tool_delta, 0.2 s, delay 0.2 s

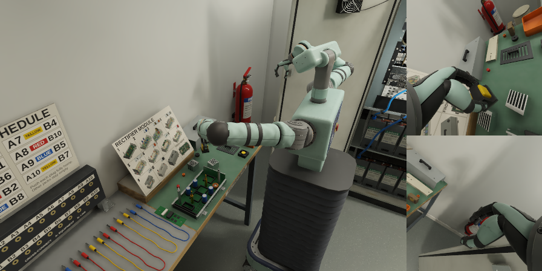R 456 624 1519, 0 100 0, -74 0 67, 39, tips 13 14 105, 20 64 106, 5 65 105. L -23 845 1134, -1 100 0, 22 0 -98, 38, tips 12 -13 105, 20 -63 105, 5 -63 106. Base. Camera 995, -2 57 82, 100 4 0

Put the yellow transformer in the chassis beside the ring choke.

R500501500500500500500t500500500m500499500 L491603526500501433485t502471492i499514497m500514496 B500500500
